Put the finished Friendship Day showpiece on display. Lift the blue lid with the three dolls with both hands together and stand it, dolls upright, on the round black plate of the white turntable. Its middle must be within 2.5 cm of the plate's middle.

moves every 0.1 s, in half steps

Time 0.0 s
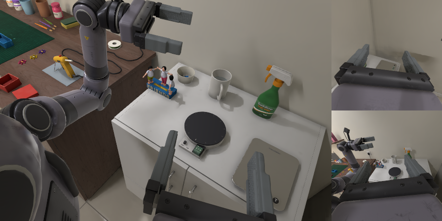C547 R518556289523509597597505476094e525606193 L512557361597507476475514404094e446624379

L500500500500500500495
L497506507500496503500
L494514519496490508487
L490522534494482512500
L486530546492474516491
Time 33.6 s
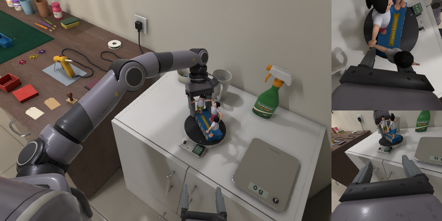C547 R532648315508521597600500492082e525600200 L538658394516589457405501468056e475596372

hold
hold
hold
L500500500500500500526
hold
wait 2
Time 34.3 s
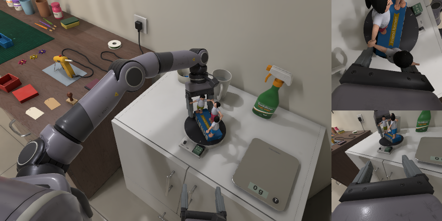C547 R532648315508521597600499492082e525601200 L538658394516589457405501468083e475596372

L501498502
L499488506
L496474512
L493454522
L491442529
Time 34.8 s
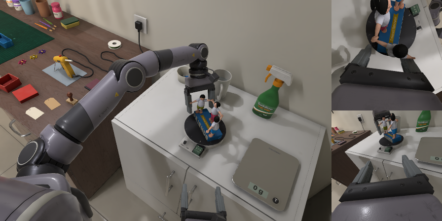C547 R532648315508521597600499492082e525601200 L537652397516589457405501467082e475597372

L483430527
L476426525
L469436512e488468496
L467456494e463426497
L461464486e447416498
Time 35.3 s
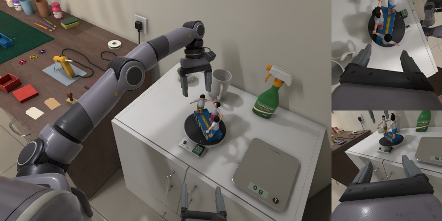C547 R532648315508521597600500492082e525601200 L531636401516589457405501468082e473592372

L462468485e443436499
L460468485e439448504
R500498500 L456466480e431454510
L468474483e447472508
Le478492503
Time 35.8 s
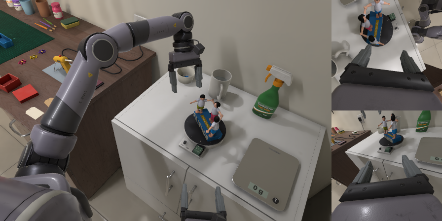C547 R531648315508521597600499492082e525601200 L521628396516589457405501468082e457578373

L499500498
hold
hold
hold
L500500500
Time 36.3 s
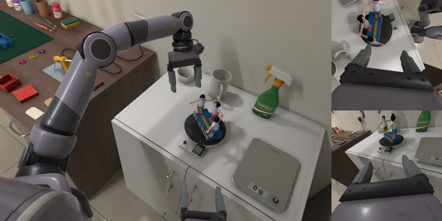C547 R532648316508521597600499492082e525601200 L521628396516589457405501468082e457578373

hold
hold
hold
hold
hold
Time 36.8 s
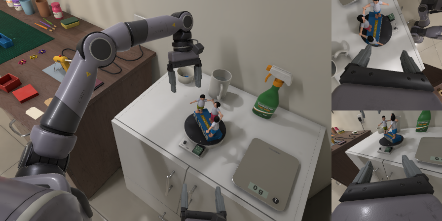C547 R532648316508521597600499492082e525601200 L521628396516589457405501468082e457578373

done
